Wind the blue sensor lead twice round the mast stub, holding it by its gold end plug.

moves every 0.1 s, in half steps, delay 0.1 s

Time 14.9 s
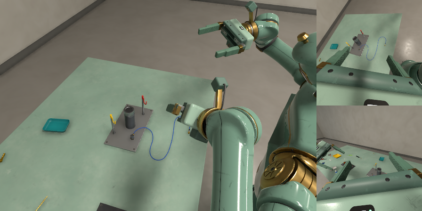C544 R537579409406511467465482592110e623612479 L519603353479563575591540492110e526603248

hold
R502500499 B498498495
B491495481
L504498500 B483490464
B475486449
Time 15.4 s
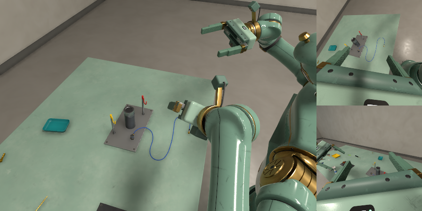C544 R542579412405511470469482593110e628612479 L522603356482563576591540489110e526603250

B470484438
B468483434
L502498499 B470484437
B474486446
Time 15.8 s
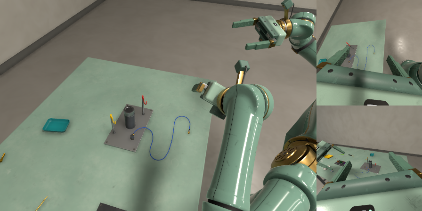C544 R571579425401511487485482597110e664612476 L541603373495563578587540473110e525603267

B481490461
B490494479
hold
hold
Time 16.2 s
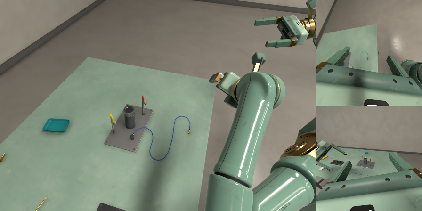C544 R587579429401511497495482598110e689612470 L552603381502563578584541465110e527602278

hold
hold
R502498499
hold
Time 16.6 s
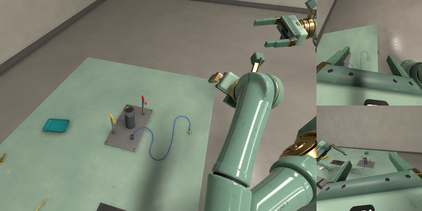C544 R586579429401511497495482598110e689612470 L552603381502563578584540465110e527602278

hold
hold
L489532509497496495460
L475566521491490489460
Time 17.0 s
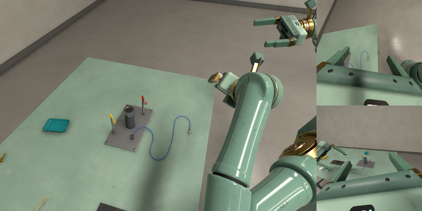C544 R586579429401511497495482598110e689612470 L552603381502563578585540465110e527603278

L468586528489486485460
L467588526487486486479
L469590525489486485500
L467592526488486484500
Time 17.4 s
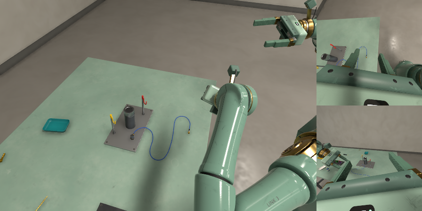C544 R586579429401511497495482598110e689612470 L545621387502569573591528470056e525607281

L469592525488486484500
L470592524487484486500
L473592525487484486500
L474594527487486486500
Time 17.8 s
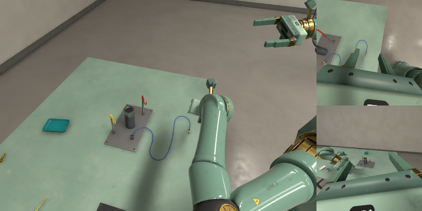C544 R586579429401511497495482598110e689612470 L538641392503574567596516478056e525598283

L476594526489486485500
L480592521489486485500
L487584517490486487500
L495570515492490491500
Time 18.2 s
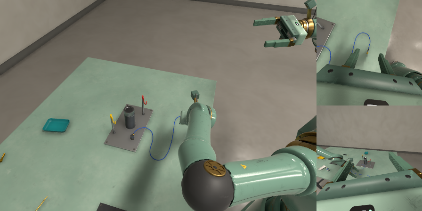C544 R586579429401511497495482598110e689612470 L534660398505579561599504487056e521590296

L499540510496494493500
L499514503
hold
hold
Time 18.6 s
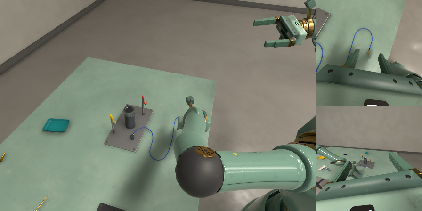C544 R586579429401511497495482598110e689612470 L533668400506581559600499490056e519591303

hold
hold
L501516509501500502474
L503532517499502503500
L504536519
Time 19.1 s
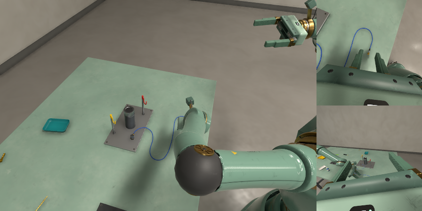C544 R586579429401511497495482598110e689612470 L533670401506581559600500490030e518591305

L504532514500502500500
L504528507
L503522505
L502518503
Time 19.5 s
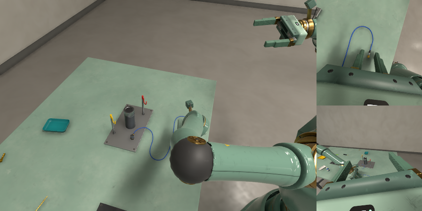C544 R586579429401511497495482598110e689612470 L534677404507581558599500489030e516593312

L501516502
L500510500
hold
hold
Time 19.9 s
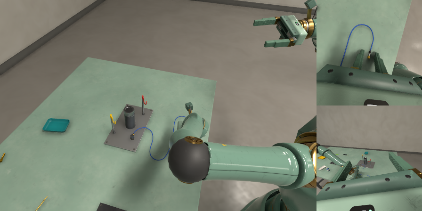C544 R586579429401511497495482598110e689612470 L534680404507581559599500489030e516596313

L500500500500500500470
hold
hold
hold
L500496500
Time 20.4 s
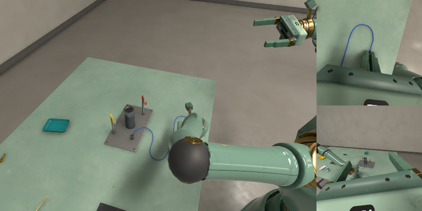C544 R586579429401511497495482598110e689612470 L534680404506581559599500489005e516596313

L498478501495510507500
L496456500490520518500
L489442502483532531500
L481442504478540538500
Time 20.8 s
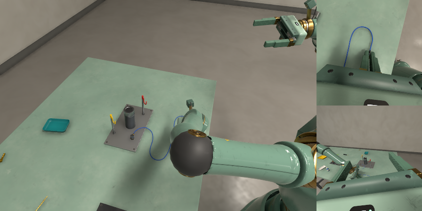C544 R586579429401511497495482598110e689612470 L534676405506583556598505482005e517589315

L472446507476546542500e537420543
L464450510476548542500e527448530
L457454509476548542500e514476520
L452458509476548542500e504496519
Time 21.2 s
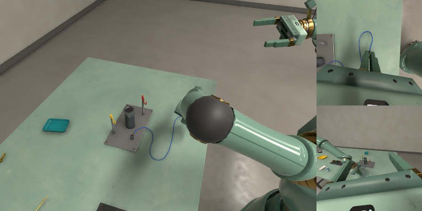C544 R586579430401511497495482598110e689612470 L528665406496591541583526451005e524574323

L450464510475548545500e498504517
L447468512475548545500e501500522
L443472513477546544500e502500524
L442474511476546542500e498506520
